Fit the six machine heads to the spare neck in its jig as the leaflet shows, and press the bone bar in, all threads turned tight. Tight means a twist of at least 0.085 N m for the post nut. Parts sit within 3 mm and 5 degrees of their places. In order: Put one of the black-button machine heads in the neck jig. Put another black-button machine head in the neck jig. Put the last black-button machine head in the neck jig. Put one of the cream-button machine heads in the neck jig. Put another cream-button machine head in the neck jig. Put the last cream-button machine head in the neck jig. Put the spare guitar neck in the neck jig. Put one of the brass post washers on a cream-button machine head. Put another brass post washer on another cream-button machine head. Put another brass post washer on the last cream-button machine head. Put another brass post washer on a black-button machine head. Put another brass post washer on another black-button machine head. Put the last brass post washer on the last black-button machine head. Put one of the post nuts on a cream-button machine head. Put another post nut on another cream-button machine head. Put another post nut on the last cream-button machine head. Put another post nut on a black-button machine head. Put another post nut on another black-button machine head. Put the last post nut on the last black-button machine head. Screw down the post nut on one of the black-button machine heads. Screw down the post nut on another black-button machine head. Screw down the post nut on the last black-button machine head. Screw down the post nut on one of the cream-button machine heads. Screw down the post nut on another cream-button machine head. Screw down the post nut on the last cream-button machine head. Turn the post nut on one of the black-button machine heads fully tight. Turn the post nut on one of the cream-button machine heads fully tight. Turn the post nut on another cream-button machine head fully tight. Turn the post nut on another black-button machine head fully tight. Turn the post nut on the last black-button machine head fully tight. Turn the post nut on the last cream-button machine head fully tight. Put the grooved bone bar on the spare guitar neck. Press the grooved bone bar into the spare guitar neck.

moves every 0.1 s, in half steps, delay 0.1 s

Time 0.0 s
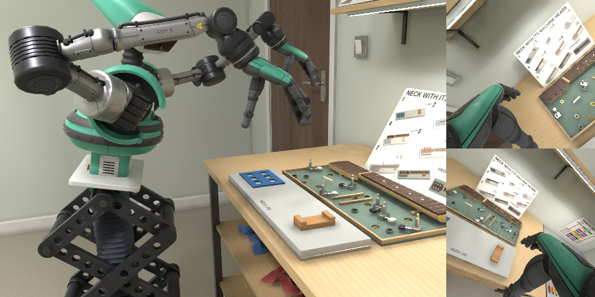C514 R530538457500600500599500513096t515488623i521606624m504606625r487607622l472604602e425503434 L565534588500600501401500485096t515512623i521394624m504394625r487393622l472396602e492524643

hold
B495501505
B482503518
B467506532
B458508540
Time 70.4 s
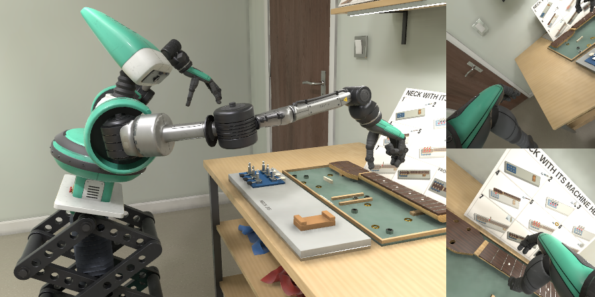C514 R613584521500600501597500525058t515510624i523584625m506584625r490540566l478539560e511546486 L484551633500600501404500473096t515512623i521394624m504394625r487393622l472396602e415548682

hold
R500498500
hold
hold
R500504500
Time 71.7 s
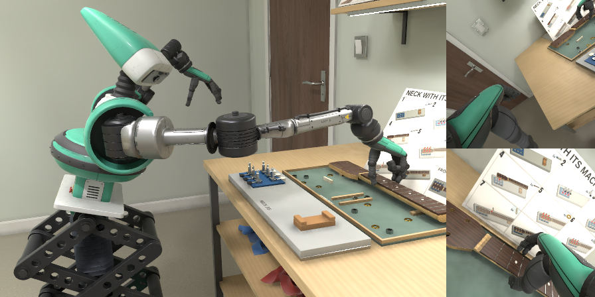C514 R614596521500600501597499524051t515514624i523580625m506579625r490540566l478539560e511552485 L484551633500600501404500473096t515512623i521394624m504394625r487393622l472396602e415548682

R500502500t500504500i500495500m500495500
Rt500504500i500495500m500495500
R500500500t500504500i500495500m500495500
Rt500499500i500498500m501500500
Rt500508499i500496499m500496499r500500499l500500499
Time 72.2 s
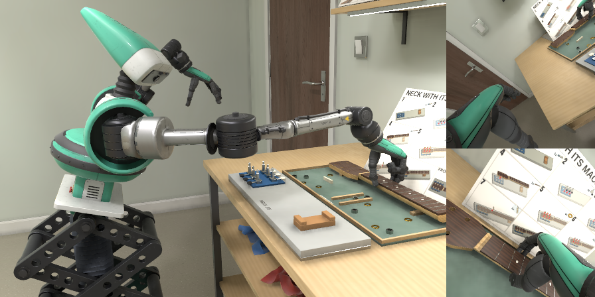C514 R614597521501600501597499525044t515516625i524575626m506575625r490540566l478539560e511552486 L484551633500600501404500473096t515512623i521394624m504394625r487393622l472396602e415548682

Rt501518496i499492498m500492497r500500497l501500497
Rt502525494i499488497m499488496
Rr500500497l501501497
Rt502524494i499487498m500488497r500500497l501500497
R500496500r500500497
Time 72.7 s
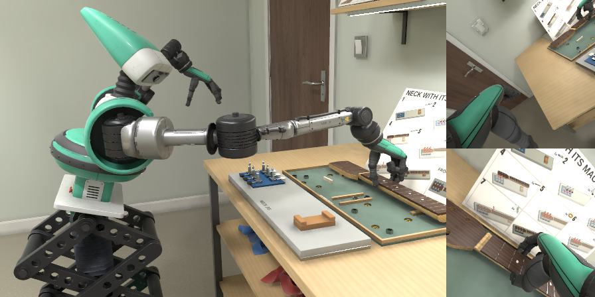C514 R614597521501600501597499525040t515519624i524574625m506574625r490540562l479540556e511552486 L484551633500600501404500473096t515512623i521394624m504394625r487393622l472396602e415548682

R500486500r500500497l500500498
R498472500
R494444499r500500497l500500498
R486416498
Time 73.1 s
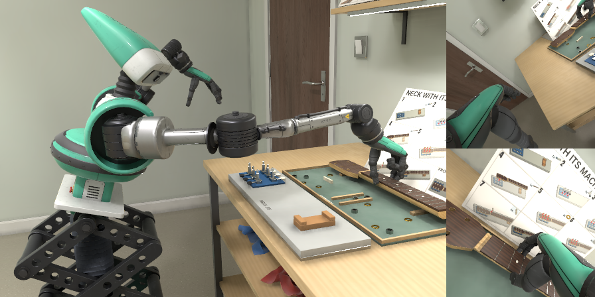C514 R614593521500600500597500525040t516519624i524574626m507574625r491540559l479540554e511550485 L485551632500600501404500473096t515512623i521394624m504394625r487393622l472396602e415548682

R467408492r500501498l500501498e485458462
R439426483e470462425
R412458477
R394480473r499501499l500501499
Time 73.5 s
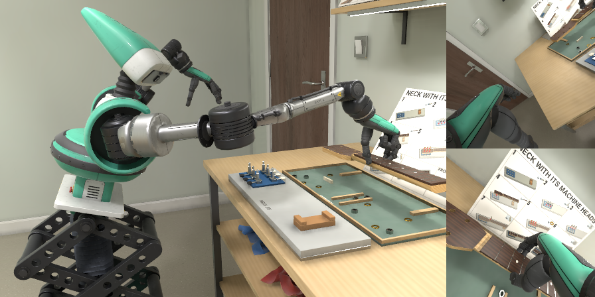C514 R606579519501600500597499525040t516519624i524574626m507574625r491541557l479541552e508545478 L484551633500600501404500473096t515512623i521394624m504394625r487393622l472396602e415548682

R383494470
R381498469
R381498471r500501499
R381498471
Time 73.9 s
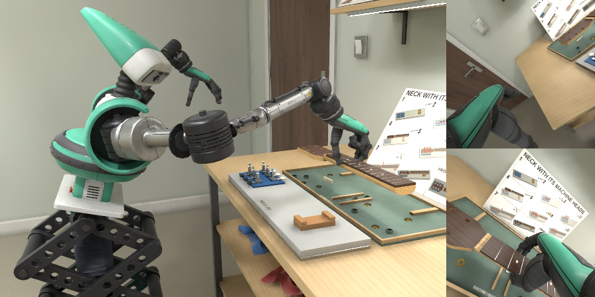C514 R581578513502600500597498524040t516519624i524574626m507574625r490542556l478541551e493546452 L484551632500600501404500473096t515512623i521394624m504394625r487393622l472396602e415548682

R381498471
R381498471
R384498472
R390498472
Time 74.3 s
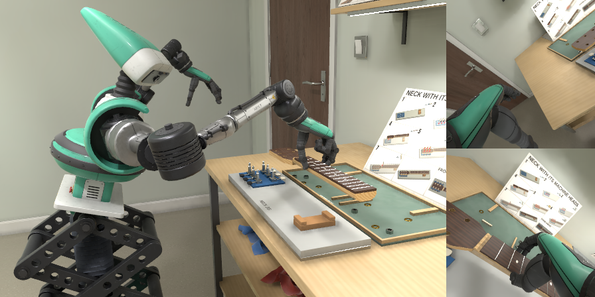C514 R557578507502600500597498524040t516519624i524574626m507574625r490542556l478541551e477550440 L484551632500600501404500473096t515512623i521394624m504394625r487393622l472396602e415548682

R408500477
R433500482
R461506491
R481512496
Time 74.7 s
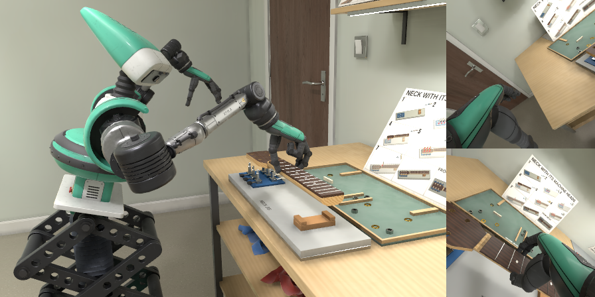C514 R544578504502600500597498524040t516519624i524574626m507574625r490542556l478541551e467552435 L484551632500600501404500473096t515512623i521394624m504394625r487393622l472396602e415548682

R494514501
R500508500
hold
hold
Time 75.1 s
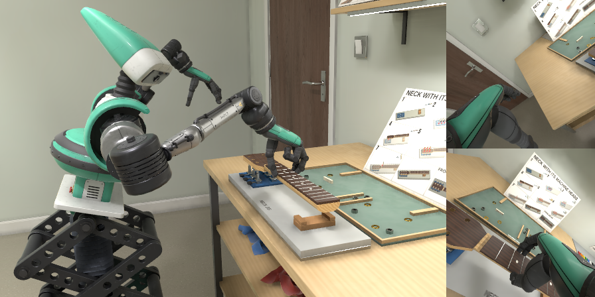C514 R542581503501600500597499525040t516519624i524574626m507574625r490542556l478541551e465552434 L484551632500600501404500473096t515512623i521394624m504394625r487393622l472396602e415548682

hold
hold
hold
R500500498504500500500
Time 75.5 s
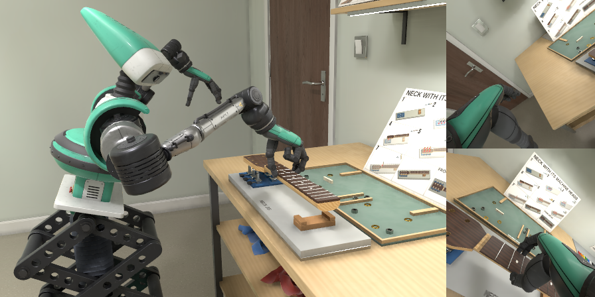C514 R543581503501600500597499524040t516519624i524574626m507574625r490542556l478541551e465552434 L484551632500600501404500473096t515512623i521394624m504394625r487393622l472396602e415548682

R501502496506498497500
R501506496506500497500
R500504500
R500506500
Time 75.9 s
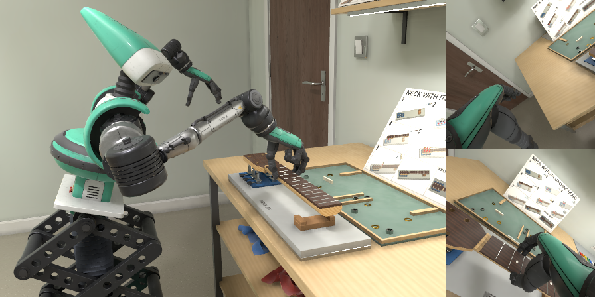C514 R543582503502600503597497525040t516519624i524574626m507574625r490542556l478541551e463553433 L484551632500600501404500473096t515512623i521394624m504394625r487393622l472396602e415548682

R500506500
R498508500
R498510500
R498510500
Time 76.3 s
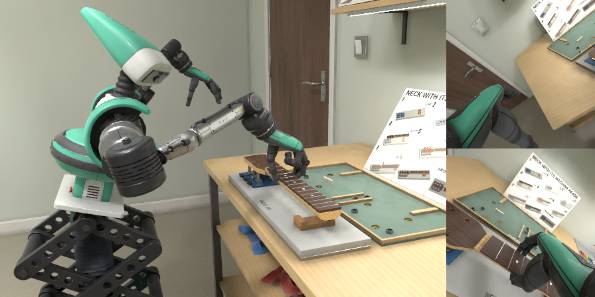C514 R543584503502600503597497524040t516519624i524574626m507574625r490542556l478541551e463553433 L484551632500600501404500473096t515512623i521394624m504394625r487393622l472396602e415548682

R498508500
R498506500
R500506500t503524494i499487497m499488496r500501500
R500508500
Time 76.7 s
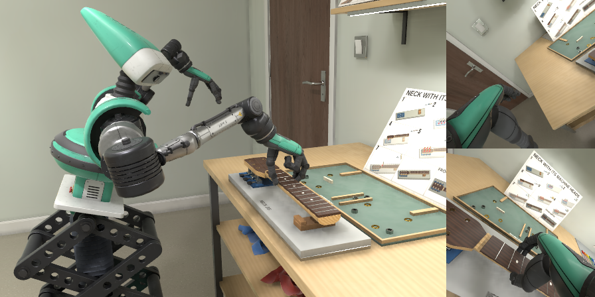C514 R543586503502600503597497524040t516519624i524574626m507574625r490542556l478541551e462553433 L484551632500600501404500473096t515512623i521394624m504394625r487393622l472396602e415548682

R500510500
R498512500
R498512502
R500510500
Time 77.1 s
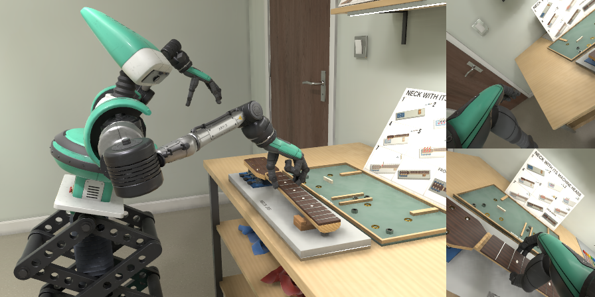C514 R543589503502600503597497525040t516519624i524573625m506574625r490543556l478541551e462553433 L484551632500600501404500473096t515512623i521394624m504394625r487393622l472396602e415548682

R500510500t502519496i499491498m499491497
R500508500t501506499i500497499m500497499
R498506500t500499500i500501500m500501500
Rt500499500i500501500m500501500
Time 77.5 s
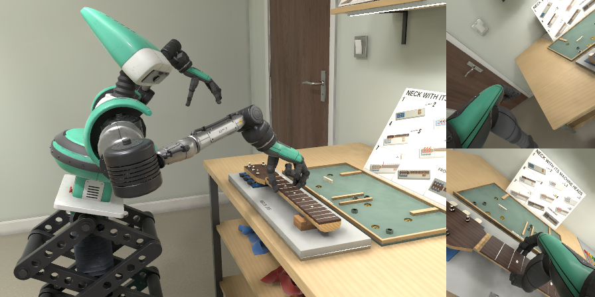C514 R543591503502600503597497525041t516518624i524574625m506575625r490543556l478541551e462553433 L484551632500600501404500473096t515512623i521394624m504394625r487393622l472396602e415548682

Rt500498500i500502500m500502500
Rt500498500i500502500m500502500
Rt500495500i500506500m500505500r500499501l500499501
R500500500t500493500i500508500m500507500r500500503l501498503
Rr500499504l500498505
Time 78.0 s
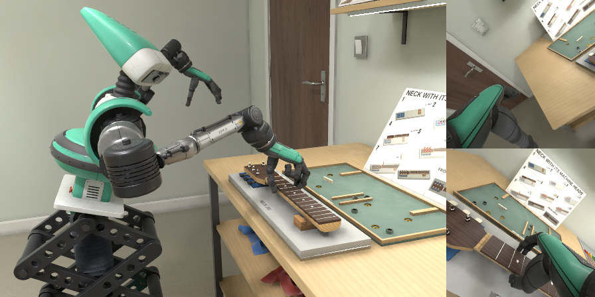C514 R543591503502600503597497524051t516514624i524579626m506579625r490542557l478541551e461554433 L484551632500600501404500473096t515512623i521394624m504394625r487393622l472396602e415548682

Rr500497505
R500496500r500498506
R500480500l501500502
R500460502500498500500t499500500r500501503
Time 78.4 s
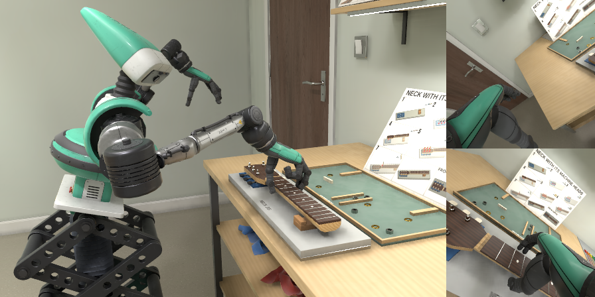C514 R543591503502600503597497524060t516509624i524584625m506584625r490540563l478539556e461554433 L484551632500600501404500473096t515512623i521394624m504394625r487393622l472396602e415548682

R501434510500496500500r500500502l501500502
R505422526498492500500l500500502
R515434555498486500500
R523460584496478502500l500500501
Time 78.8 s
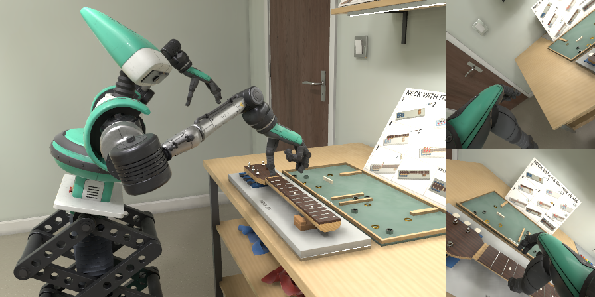C514 R544577508502600503595497530060t515509624i524584625m506584625r490540566l479539559e469551435 L484551632500600501404501473096t515512623i521394624m504394625r487393622l472396602e415548682

R529482603496472502500l500500501
R529494605496472500500
R522500582498478500500e562486545
R512500551498486500500
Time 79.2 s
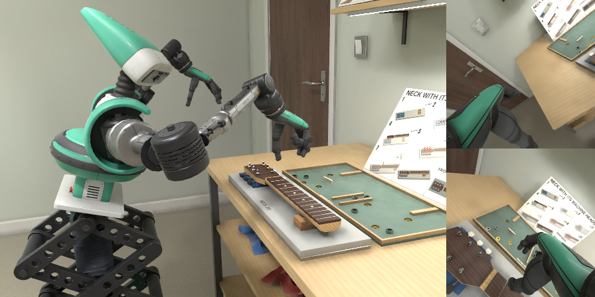C514 R550575526500600500589500545060t515509624i524584625m506584625r490540566l479539560e483549443 L484551633500600501404500473096t515512623i521394624m504394625r487393622l472396602e415548682

R507498521
R501498506502498498500
hold
hold
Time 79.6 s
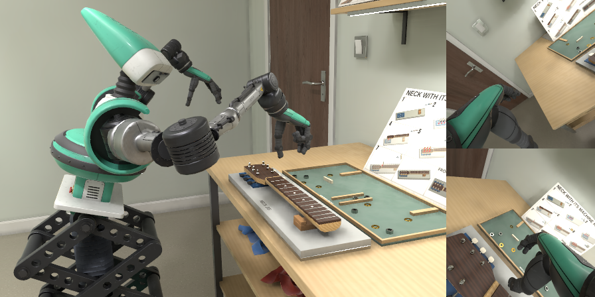C514 R551575530500600500587499549060t515509624i524584625m506584625r490540566l479539560e488548447 L484551632500600501404500473096t515512623i521394624m504394625r487393622l472396602e416548682

R500500500500500500500
Ri499501500m500499500
Rt500495501i497507501m499487496
Rt500487500i494515500m499468478
Rt500482499i494518498m500464460
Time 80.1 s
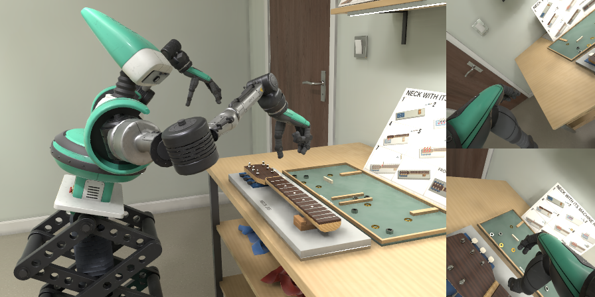C514 R551575530500600500587499549060t515508624i523587626m506580624r490540566l479539560e488548447 L484551633500600501404500473096t515512623i521394624m504394625r487393622l472396602e416548682

Rt500484498i494513497m501476457
Rm501491472
Rm501499490
Rm500500496
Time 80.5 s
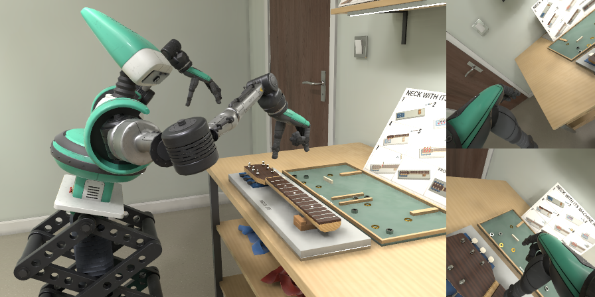C514 R551575530500600500587499549071t515489623i516605624m506544578r490540566l479539560e488548447 L484551633500600501404500473096t515512623i521394624m504394625r487393622l472396602e416548682

hold
R500498502t501508501i500490502
R505498505t501514502i500484501
R511498511t500515500i500483495
R523500519t500512494i500486488
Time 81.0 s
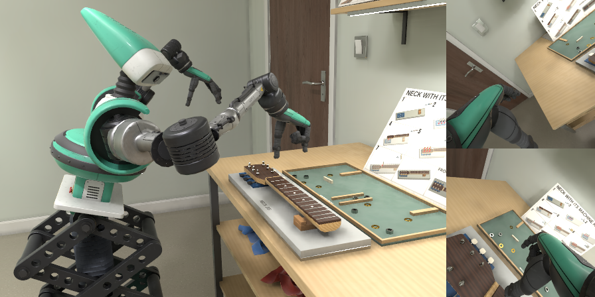C514 R552575531500600500587499549051t515500625i515589624m506544574r490540566l479539560e489548448 L484551632500600501404500473096t515512623i521394624m504394625r487393622l472396602e416548682

R534500530t500511487i501488484
R546502543t501511484i501490489
R555506552t500510488i501490495
R564516559t501512494i501491499
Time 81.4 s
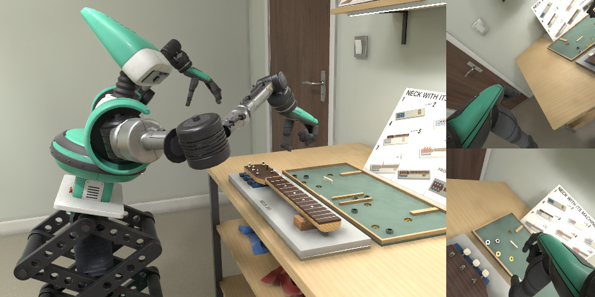C514 R559575537500600500587500549031t516514611i516576608m506544574r490540566l479539560e494547453 L484551632500600501404500473096t515512623i521394624m504394625r487393622l472396602e416548682

R568526562t501510497i501494499e547496567
R570538564t500502499i500499499
R568548564t500502498i501497498m500500499r500500499l500500499
R566560560t500497500i500499500m500500501r499500500l501500500
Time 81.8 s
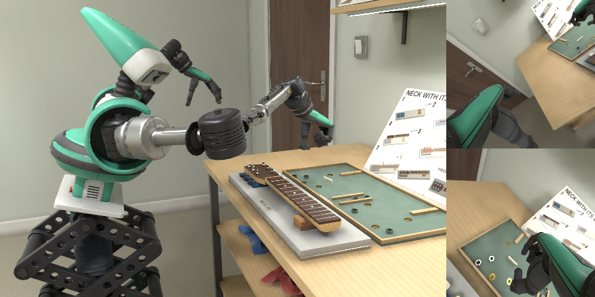C514 R573581550499600500587500549019t517523606i517569607m506544574r490540566l479539560e504547467 L484551632500600501404501473096t515512623i521394624m504394625r487393622l472396602e415548682

R561562555t501503500m500500501
R552556546t500502500i500498500m500500501
R539544535t500508498i501493497m500500497r500501498l500500498
R525528523t500501500i500500501m500499500r501500500l500500501
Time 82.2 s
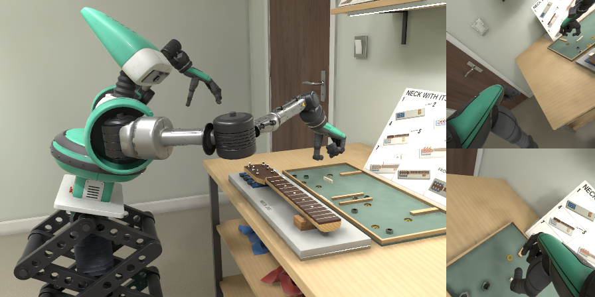C514 R585593561499600500587500549014t517526606i518565606m506544574r490540566l479539559e511552483 L484551633500600501404500473096t515512623i521394624m504394625r487393622l472396602e415548682

R516516514t500504500i500497500m500500499r500500499l500500499
R509506505t500499502i499504502m500500502r500500501l500500501
R502502502t500499501
Rm500500501
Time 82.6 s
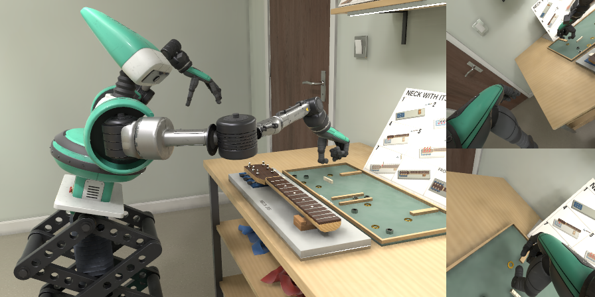C514 R587596563500600500587500549012t517528606i517566608m506543574r490540565l479539559e512553486 L484551633500600501404500473096t515512623i521394624m504394625r487393622l472396602e415548682

hold
hold
R500502500500498500500
R500508500500494500500
R500518500500490500500
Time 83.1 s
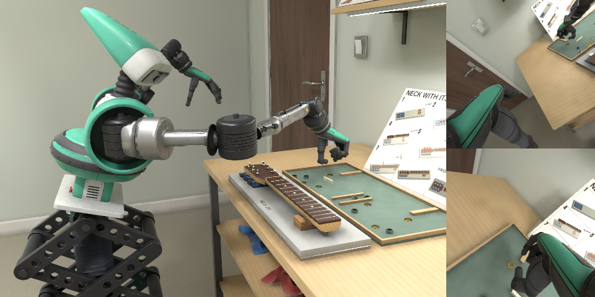C514 R587596563500600500587500550014t517526607i517568608m506543574r490540566l478539560e512553486 L484551633500600501404500473096t515512623i521394624m504394625r487393622l472396602e415548682

R502530500500486500500e500508498
R502538500500488500500
R500540500t500501500i500499500
R498534500t501505500i501495500
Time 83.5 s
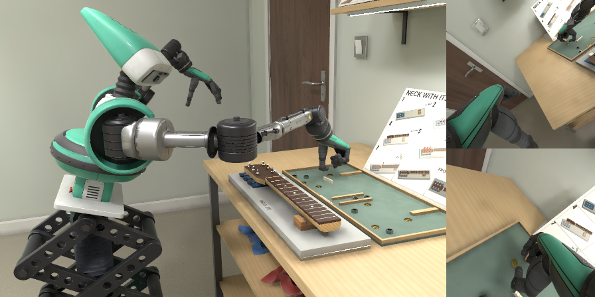C514 R588602563500600500583500556014t517526607i517568608m506543574r490540566l478539560e512555486 L484551633500600501404500473096t515512623i521394624m504394625r487393622l472396602e415548682

R500524500
R500512500i501495500
Ri500495500
Rt500501500i500495500
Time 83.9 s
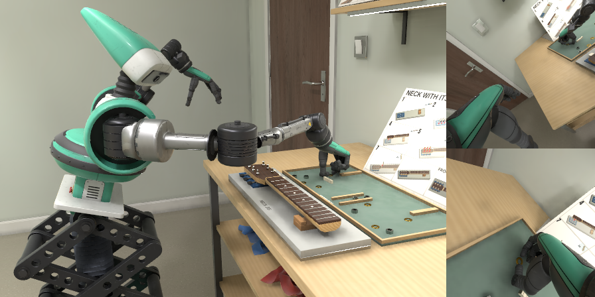C514 R588606563500600500583500556007t518531607i518562608m506543574r490540566l478539560e512557486 L484551633500600501404500473096t515512623i521394624m504394625r487393622l472396602e416548682

Rt500502500i501495500
Rt500503500i501495500
Rt500501499i500498499
Rt500503497i500497497m500500497r500500497l501500498
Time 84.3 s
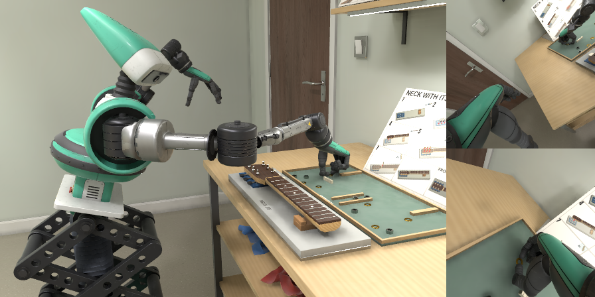C514 R588606563500600500583499556004t518532607i519559609m506543574r490540566l478539560e512557486 L484551633500600501404500473096t515512623i521394624m504394625r487393622l472396602e415548682

hold
R500498500t501505498i501495498m500500497r500500497l501500497
R500494500t500504498m500500497r500500497l501500497
R500488500
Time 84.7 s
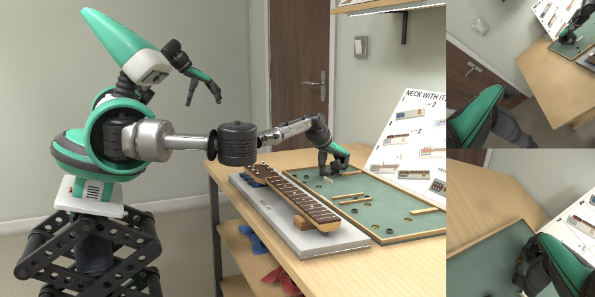C514 R588606563500600500583500556004t518532607i518559608m506543571r490540563l479539557e511557486 L484551633500600501404500473096t515512623i521394624m504394625r487393622l472396602e416548682

R500480500t500503498m500500497r500500497l500500498
R500472500t500502499i500496499m500500497r500501498l500501498
R498462500l500501499
R486440500500498500500i501496498m500501500
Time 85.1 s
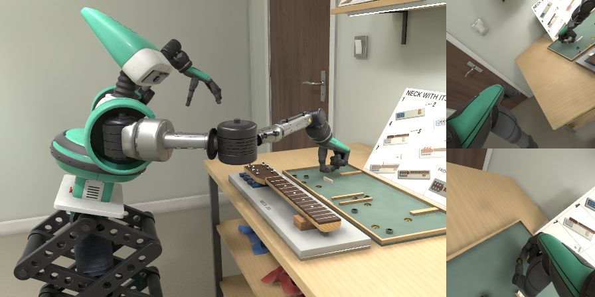C514 R588602563500600500583500556004t518532607i518559609m506543567r490541560l479540554e512556486 L484551633500600501404500473096t515512623i521394624m504394625r487393622l472396602e416548682

R469422498500496500500
R443422495500492500500e487464461
R416440492500488500500
R392466491500484500500
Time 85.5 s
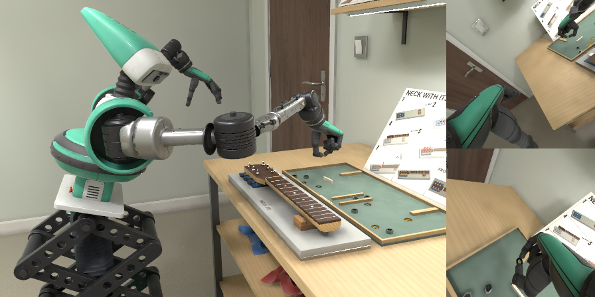C514 R577587562501600500580499560005t518532607i519559609m506544568r490541560l479540554e509549479 L484551633500600501404500473096t515512623i521394624m504394625r487393622l472396602e415548682

R376486491500482502500t500503498i500496498
R370500490498482502500t500504498i500495498m500500499e470498435
R370502490498482502500r500501499l500500499e468494441
R378502491498482502500i501495497m500500498l500501499
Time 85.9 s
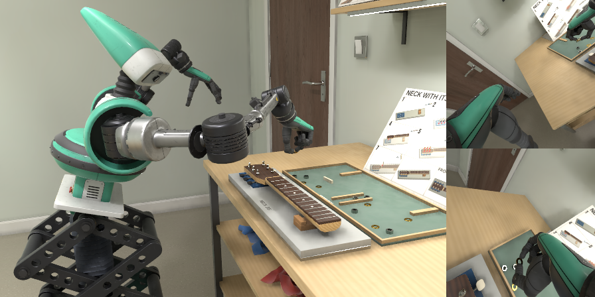C514 R556585561502600500573498568005t518532607i518559609m506544567r490541560l479540554e505549469 L484551632500600501404500473096t515512623i521394624m504394625r487393622l472396602e415548682

R392502491500484504500m500500498r500501498
R421508494500488504500l500501499
R447512497500492502500
R474518499
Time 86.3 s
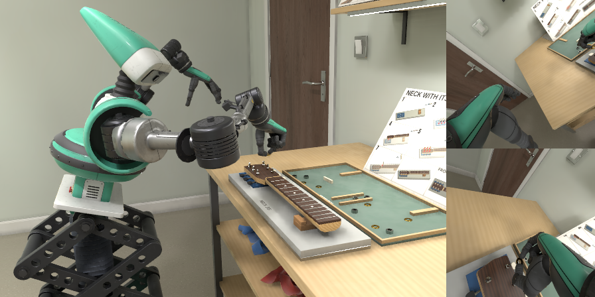C514 R537586560501600500566499575005t518532607i518559608m506544565r490542558l478541553e500549460 L484551632500600501404500473096t515512623i521394624m504394625r487393622l472396602e415548682

R490520499498498502500t501503498i501496498
R498514500t500503498m500500501r500500501l501499501
Rm500500502r500500502l501499502
hold
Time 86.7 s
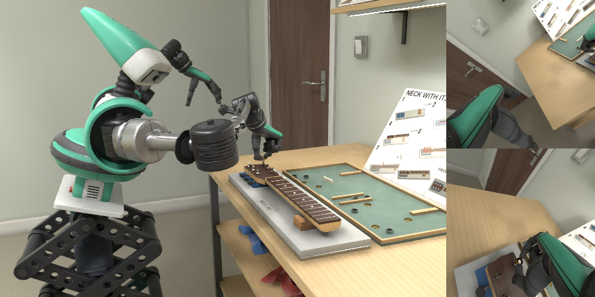C514 R535589560500600500565500576005t518532607i518559608m506544565r490542558l479541553e499551459 L484551633500600501404500473096t515512623i521394624m504394625r487393622l472396602e415548682

Rm500500502
hold
R500500500
R500504500
R500506502
R498508500
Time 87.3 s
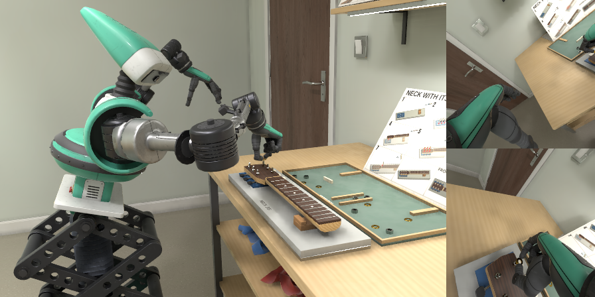C514 R535590560500600500565500576005t518532607i518559608m506544568r490542560l479541554e499551459 L484551633500600501404500473096t515512623i521394624m504394625r487393622l472396602e415548682

R498508500
R500508500
R500508500
R500510500
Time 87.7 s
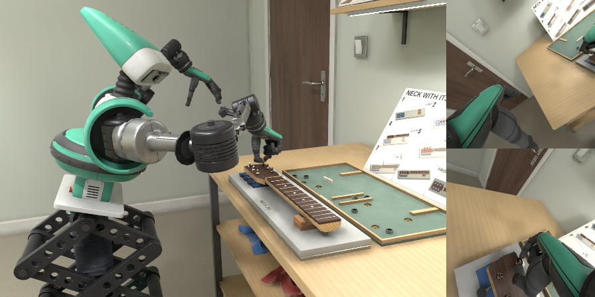C514 R534591560500600500565500576005t518532607i518559608m506544568r490542560l479541554e499551459 L484551632500600501404500473096t515512623i521394624m504394625r487393622l472396602e415548682

R500510498
R500508500
R498506500
R498506500i500497498r500499501
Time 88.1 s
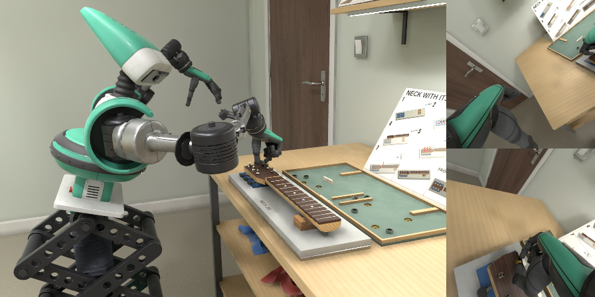C514 R535593560500600500565500576005t518532607i518559608m506544568r490542560l479541554e499552459 L484551633500600501404500473096t515512623i521394624m504394625r487393622l472396602e415548682

R500506500t500501499i500498499
R500504500t500499500i501500500r500501500
R500502500i500501500r500501499
Rt500498500i500502500
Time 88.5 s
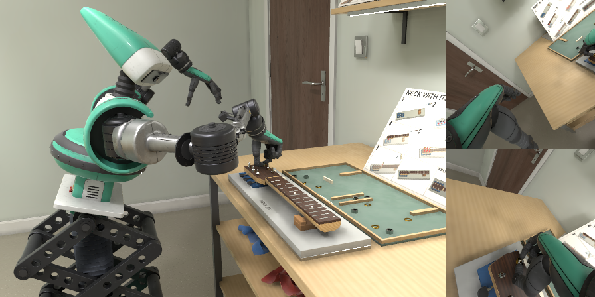C514 R535595560500600500565500576005t518532607i518559608m506544568r491541560l479540554e499553459 L484551633500600501404500473096t515512623i521394624m504394625r487393622l472396602e415548682

R500500500t500495500i499507500m500500502r500499501l500500501
Rt500497500m500499504r500500502
Rm500499505r499500503l500500502
Rt500501499i500501499r499500503
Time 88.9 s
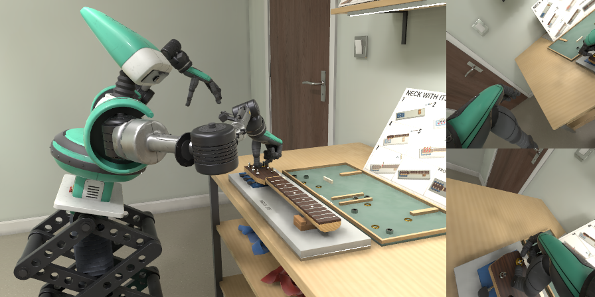C514 R535595560500600500565500576012t518528607i518565608m506544571r491542561l479540555e499553459 L484551633500600501404500473096t515512623i521394624m504394625r487393622l472396602e415548682

Rm500500502l500500502
R500496500m500500501r500500502
R500486500m500500501r500500502l500500502
R500472500
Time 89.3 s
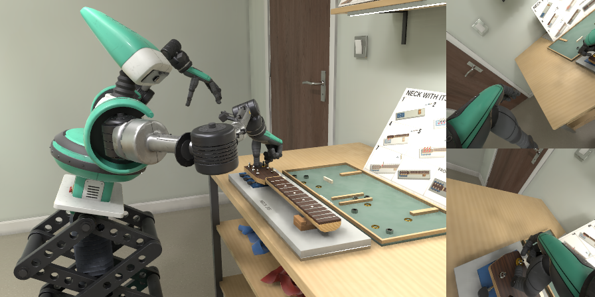C514 R535594560500600500565500576011t518529606i518566607m506543573r490541564l478540557e499553459 L484551633500600501404500473096t515512623i521394624m504394625r487393622l472396602e415548682

R502458498r500499501l500499501
R509454493500498500500t499498500i499502500e498480498
R530468482500494500500r500499501
R553488471500490500500l501499501
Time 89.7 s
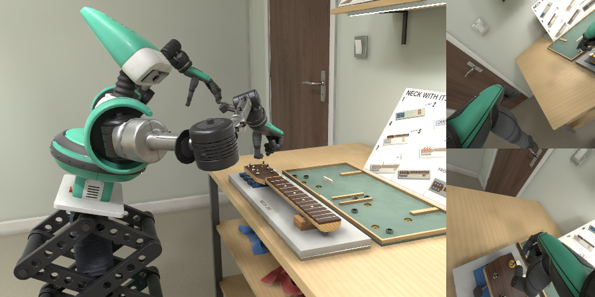C514 R536587559501600500564500577012t517528606i518567607m506543574r490541565l478540559e499550459 L484551633500600501404500473096t515512623i521394624m504394625r487393622l472396602e415548682

R577506456500486500500
R594518446500482500500
R605528438502480500500
R607532438502478500500
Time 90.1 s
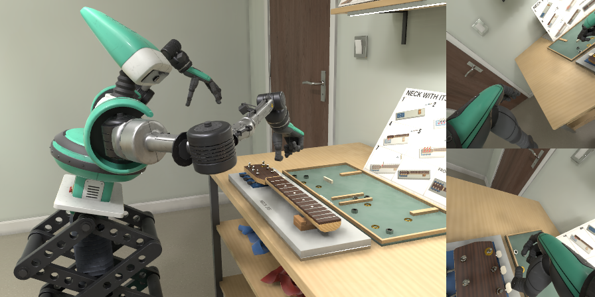C514 R552588550500600500556500583014t517527606i517568607m506543574r490540566l479539560e498552457 L484551632500600501404500473096t515512623i521394624m504394625r487393622l472396602e415548682

R598532445500480500500
R581528454500484498500e514508518
R557518469500490498500
R536510479500494498500
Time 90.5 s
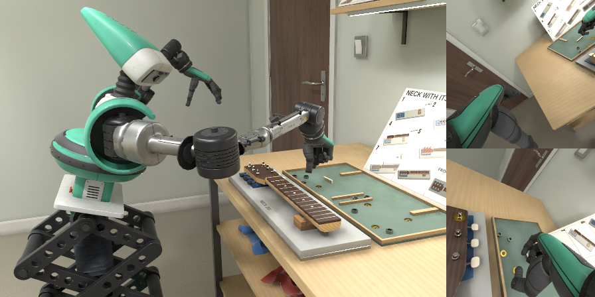C514 R571595539500600501545500590014t517527606i517568607m506543574r490540566l479539560e500555461 L484551633500600501404500473096t515512623i521394624m504394625r487393622l472396602e416548682

R515504492
hold
hold
hold
R500504500
